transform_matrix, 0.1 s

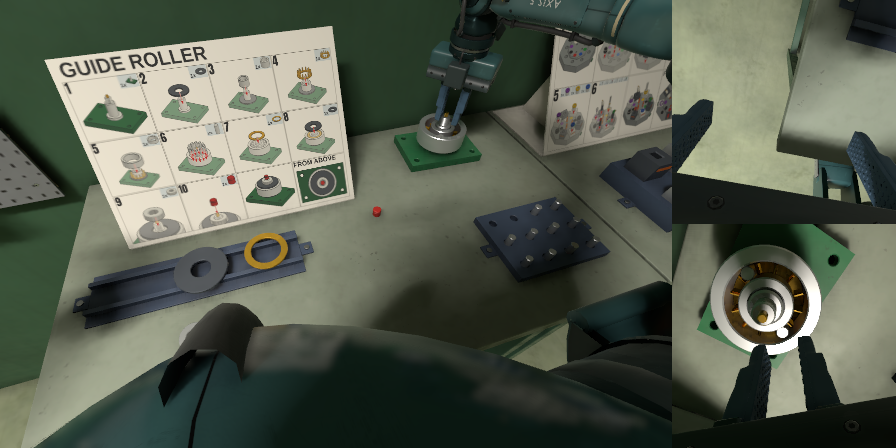R 568 -399 112, 1 -1 -100, -76 -64 0, 24. L 299 353 145, 0 0 -100, 0 -100 0, 110. Base. Head -17 52. Camera 101 -22 466, 59 -18 -78, -29 -96 0
right matrix: 0.645 -0.764 0.007 0.568 -0.764 -0.645 -0.010 -0.399 0.012 0.001 -1.000 0.112; gripper: 0.024
left matrix: 1.000 0.001 -0.001 0.299 0.001 -1.000 -0.002 0.353 -0.001 0.002 -1.000 0.145; gripper: 0.110
base: 0.000 0.000 0.000
head: -0.299 0.901

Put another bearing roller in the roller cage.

right matrix: 0.625 -0.781 0.012 0.550 -0.781 -0.625 -0.021 -0.407 0.024 0.004 -1.000 0.122
left matrix: 1.000 0.001 -0.001 0.299 0.001 -1.000 -0.001 0.353 -0.001 0.001 -1.000 0.145
